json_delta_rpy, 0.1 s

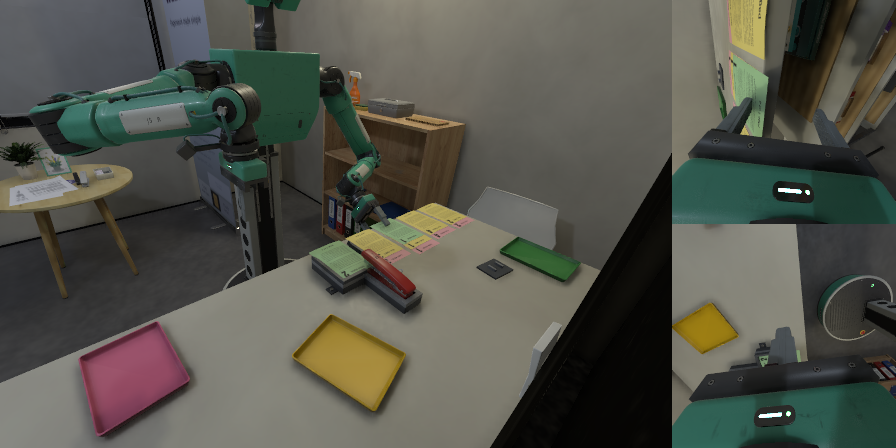R 582 -351 1071, -1 0 -100, -100 -1 1, 0. L 515 149 829, 85 -1 -53, -53 0 -85, 91. Base. Camera 1116 -569 1361, -66 57 -49, 64 77 4

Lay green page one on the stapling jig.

{"left": {"position": {"x": -2.3, "y": 0.1, "z": 0.0}}}
